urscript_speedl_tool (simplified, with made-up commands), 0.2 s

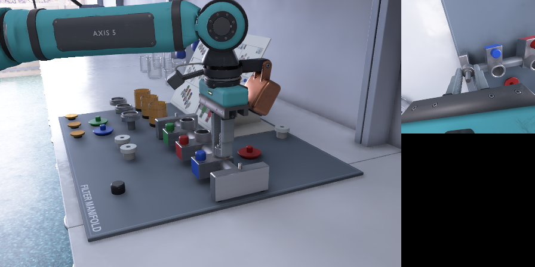R 36 275 673, 0 100 0, -39 0 92, 27. Base. Camera 391, -1 35 94, 100 2 0

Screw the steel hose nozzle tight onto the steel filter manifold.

speedl(in_tool([-0.067, -0.017, 0.049, 0.00, 0.00, 0.00]), a=5)
rq_move(254)
set_base([0.000, 0.000, 0.00])
